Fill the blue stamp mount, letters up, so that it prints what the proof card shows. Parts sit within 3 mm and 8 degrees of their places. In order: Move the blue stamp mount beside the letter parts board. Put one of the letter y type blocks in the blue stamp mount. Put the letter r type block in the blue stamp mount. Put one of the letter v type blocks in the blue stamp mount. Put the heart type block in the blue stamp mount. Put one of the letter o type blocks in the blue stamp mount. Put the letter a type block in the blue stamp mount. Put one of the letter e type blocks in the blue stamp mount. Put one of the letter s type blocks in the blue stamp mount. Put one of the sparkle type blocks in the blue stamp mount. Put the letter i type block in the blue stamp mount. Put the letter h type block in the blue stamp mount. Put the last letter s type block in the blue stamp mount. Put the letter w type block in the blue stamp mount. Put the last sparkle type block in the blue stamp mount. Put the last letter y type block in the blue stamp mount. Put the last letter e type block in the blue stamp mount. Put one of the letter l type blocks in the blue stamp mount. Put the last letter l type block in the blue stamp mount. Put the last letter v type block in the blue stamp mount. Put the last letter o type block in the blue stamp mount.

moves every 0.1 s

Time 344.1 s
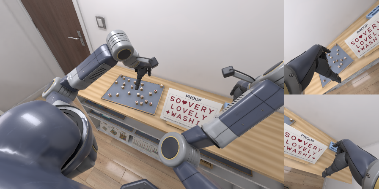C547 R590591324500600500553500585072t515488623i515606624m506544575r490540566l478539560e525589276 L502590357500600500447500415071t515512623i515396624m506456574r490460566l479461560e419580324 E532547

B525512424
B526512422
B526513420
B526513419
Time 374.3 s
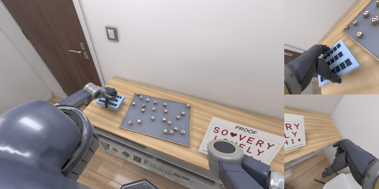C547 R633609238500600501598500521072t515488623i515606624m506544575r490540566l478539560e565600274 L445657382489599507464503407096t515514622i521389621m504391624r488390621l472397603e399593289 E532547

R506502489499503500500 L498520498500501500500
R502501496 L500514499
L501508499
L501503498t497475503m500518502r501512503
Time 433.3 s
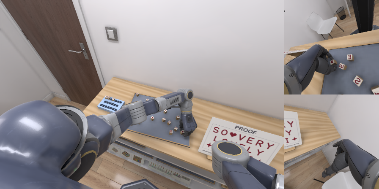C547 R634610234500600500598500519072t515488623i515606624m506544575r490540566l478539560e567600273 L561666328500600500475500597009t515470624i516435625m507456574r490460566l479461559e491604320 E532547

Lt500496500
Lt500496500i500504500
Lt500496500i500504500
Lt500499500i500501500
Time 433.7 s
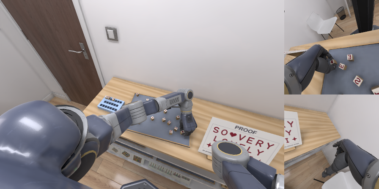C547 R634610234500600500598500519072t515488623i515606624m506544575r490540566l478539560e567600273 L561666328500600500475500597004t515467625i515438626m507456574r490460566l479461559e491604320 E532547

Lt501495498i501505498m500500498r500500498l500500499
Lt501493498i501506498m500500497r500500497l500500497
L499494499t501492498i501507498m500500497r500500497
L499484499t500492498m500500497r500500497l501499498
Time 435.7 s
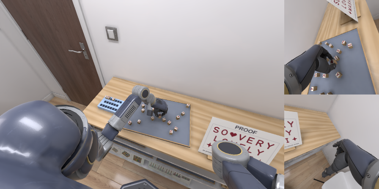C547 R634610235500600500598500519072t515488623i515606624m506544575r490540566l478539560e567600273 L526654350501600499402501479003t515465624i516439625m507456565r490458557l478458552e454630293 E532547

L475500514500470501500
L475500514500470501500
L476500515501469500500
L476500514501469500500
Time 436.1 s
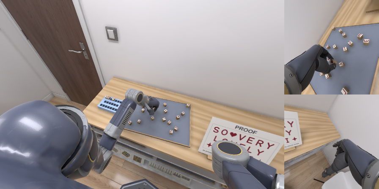C547 R634610235500600500598500519072t515488623i515606624m506544575r490540566l478539560e567600273 L515654357501600500422501437003t515465624i516439625m507456565r490458557l478458552e455633283 E532547

L476499514500470500500
L476499514500470500500
L476500514500470501500
L476500514500470501500
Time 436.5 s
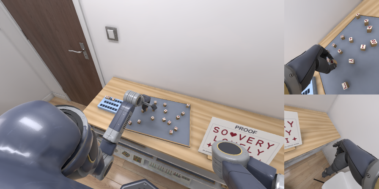C547 R634610235500600500598500519072t515488623i515606624m506544575r490540566l478539560e567600273 L505654364501600500458500409003t515465624i516439625m507456565r490458557l478458552e457634279 E532547

L476499515500469500500
L476499515500469500500e497498510
L475499514500469500500
L475500514500469500500
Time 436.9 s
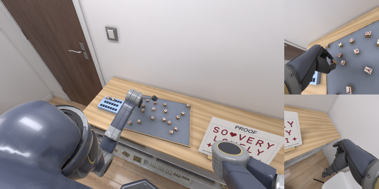C547 R634610235500600500598500519072t515488623i515606624m506544575r490540566l478539560e567600273 L496654370501600500497500400003t515465624i516439625m507456565r490458557l478458552e456633282 E532547

L478503513500472500500
L480510512500475501500
L486516508500482501500
L494519503501492500500
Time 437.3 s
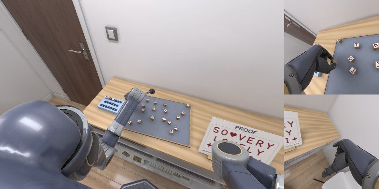C547 R634610235500600500598500519072t515488623i515606624m506544575r490540566l478539560e567600273 L486658376500600500539500408003t515465624i516439625m507456565r490458557l478458552e457632287 E532547

L499516499
L500508498
hold
hold
hold
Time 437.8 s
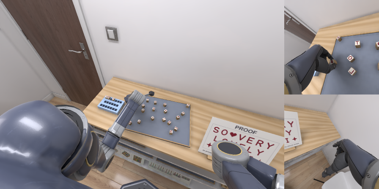C547 R634610235500600500598500519072t515488623i515606624m506544575r490540566l478539560e567600273 L486663376500600501540501408003t515465624i516439625m507456565r490458557l478458552e457632285 E532547

hold
hold
L500499499
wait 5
L500503499
L501506499501500501500
L501508499
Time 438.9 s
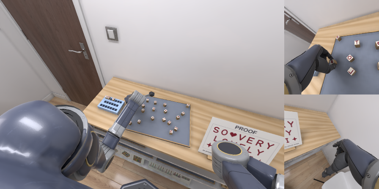C547 R634610235500600500598500519072t515488623i515606624m506544575r490540566l478539560e567600273 L486664376500600501540501408003t515465624i516439625m507456565r490458557l478458552e457633285 E532547

L500507499501500501500
L500504499
hold
hold
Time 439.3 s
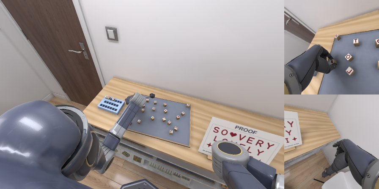C547 R634610235500600500598500519072t515488623i515606624m506544575r490540566l478539560e567600273 L486666376499600502540502408003t515465624i516439625m507456565r490458557l478458552e457633284 E532547

Lt501495499i500505499r500499500
Lt500498500i500502500r500499500
Lt500501500i500499500r500501500
Lt500502500i500498500r500501500
Lt500503500i500497500
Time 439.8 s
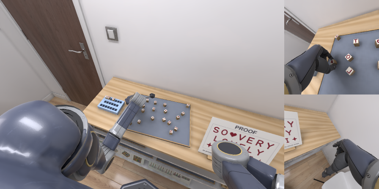C547 R634610235500600500598500519072t515488623i515606624m506544575r490540566l478539560e567600273 L486666376499600502540502408006t515467625i515437626m507456565r490459557l478458552e457633284 E532547

Lt500504500i500496500
Lt500507500i500496500m500501504r500500502l500501501
Lm500501505r500499504l501503503
Lm499500506r500501506l500501503
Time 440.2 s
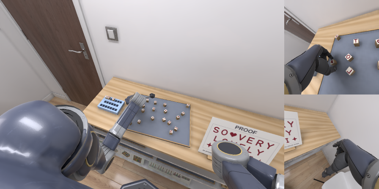C547 R634610235500600500598500519072t515488623i515606624m506544575r490540566l478539560e567600273 L486666376499600502540502408014t515474625i515432626m507457569r490458560l479460554e457633284 E532547

Lm500500502r500500504l500501502
L499499499m500500502l500500502
L499493499m500500502r500500502
L499487499l501500502
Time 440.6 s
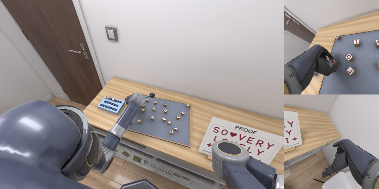C547 R634610235500600500598500519072t515488623i515606624m506544575r490540566l478539560e567600273 L486664376499600502540502408015t515475625i515432626m507457572r490459564l478461556e457633284 E532547

L500481500m500500502
L500479499499500499500m500500502r500501501l500500502
L500488499498500499500l500500502
L499499500
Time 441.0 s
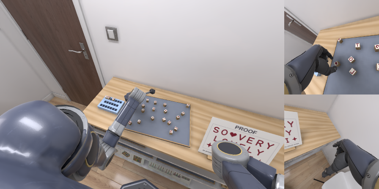C547 R634610235500600500598500519072t515488623i515606624m506544575r490540566l478539560e567600273 L486658376500600500540501408015t515475625i515432626m507457574r490460566l479461559e457632287 E532547

L499504500499500499500m500499501
L499502499
hold
hold
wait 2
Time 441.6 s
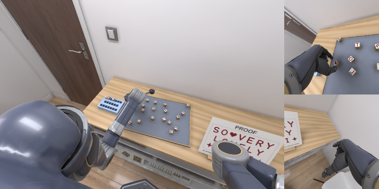C547 R634610235500600500598500519072t515488623i515606624m506544575r490540566l478539560e567600273 L486659376501600500540500408015t515475625i515432626m507456575r490460566l479461559e457632287 E532547

hold
L500495499500504500500t500499500
L500491499500508500500
L499492499500515500500
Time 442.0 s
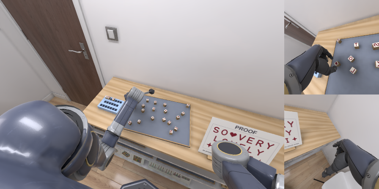C547 R634610235500600500598500519072t515488623i515606624m506544575r490540566l478539560e567600273 L486657376500600500532500405015t515474625i515432626m507456575r490460566l479461559e457632286 E532547

L499496499500521500500
L500499500500526500500
L500499500500528500500e493501494
L499499499501529500500
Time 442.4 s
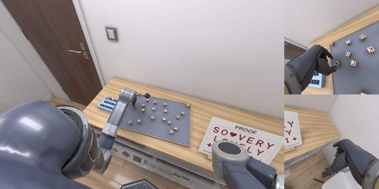C547 R634610235500600500598500519072t515488623i515606624m506544575r490540566l478539560e567600273 L486657376500600499493499400014t515474625i515432626m507456575r490460566l479461559e455633283 E532547

L499499499501529500500
L500499499500529500500
L500499499500529500500
L499500499500529500500
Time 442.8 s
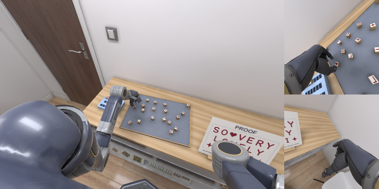C547 R634610235500600500598500519072t515488623i515606624m506544575r490540566l478539560e567600273 L486657376500600500452500413014t515474625i515432626m507456575r490460566l479461559e453632284 E532547

L499500500500529500500
L500500499500529500500
L500499499500529500500e485491519
L500500499500527500500
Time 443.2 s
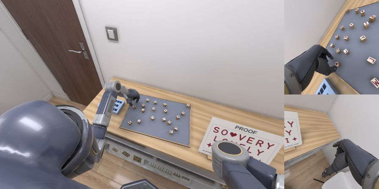C547 R634610235500600500598500519072t515488623i515606624m506544575r490540566l478539560e567600273 L486657376499600500419499441014t515474625i515432626m507456575r490460566l479461559e447630291 E532547

L499502499500523499500
L500506499500516499500
L500510499500510500500
L500507498
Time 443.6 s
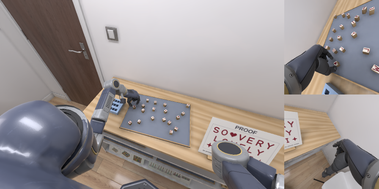C547 R634610235500600500598500519072t515488623i515606624m506544575r490540566l478539560e567600273 L486660376500600500409500459014t515474625i515432626m507456575r490460566l479461559e445627296 E532547

hold
hold
L500500499
hold
hold
L500499499
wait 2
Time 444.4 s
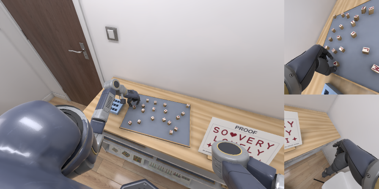C547 R634610235500600500598500519072t515488623i515606624m506544575r490540566l478539560e567600273 L486660376500600500408500460014t515474625i515432626m507456575r490460566l479461559e445627296 E532547

L499505499
L498511499
L499514499
L499513499
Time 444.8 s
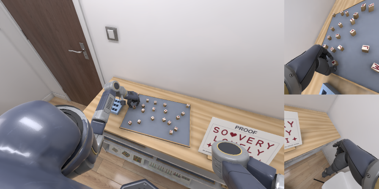C547 R634610235500600500598500519072t515488623i515606624m506544575r490540566l478539560e567600273 L486664376500600500408500460014t515474625i515432626m507456575r490460566l479461559e445627295 E532547

L500508499501501500500
L500501499
L500499498500500500500
hold
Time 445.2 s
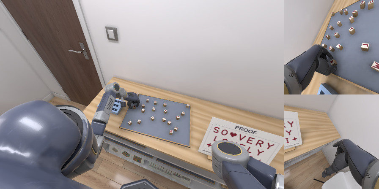C547 R634610235500600500598500519072t515488623i515606624m506544575r490540566l478539560e567600273 L486667376500600500408500461014t515474625i515432626m507456575r490460566l479461559e446628294 E532547

Lt500495500i500505500
hold
Lt500495500i500506500
Lt500495500i500506500
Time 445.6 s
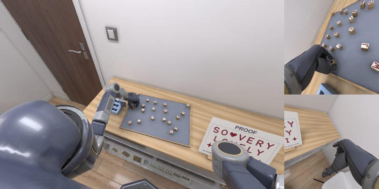C547 R634610235500600500598500519072t515488623i515606624m506544575r490540566l478539560e567600273 L486667376500600500408500460007t515469625i515437626m507456575r490460566l479461559e446628294 E532547

Lt500495500i500506500
Lt500497499i500504499
Lt501493497i502508497m500500497r500499498l500500499
Lt501492497r500500497l501500497
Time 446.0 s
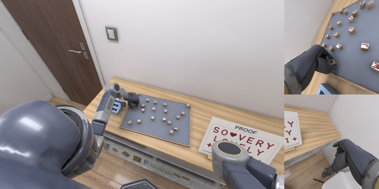C547 R634610235500600500598500519072t515488623i515606624m506544575r490540566l478539560e567600273 L486667376500600500408500460005t515468624i516439626m507456573r490460565l479461559e446628294 E532547

L500498499t501490498i501509498m500500497
L500489499m500500497r500500497l501500497
L499479500500499500500t501491498m500500497r500500497
L493470502500495500500i502509497m500500497l500500498
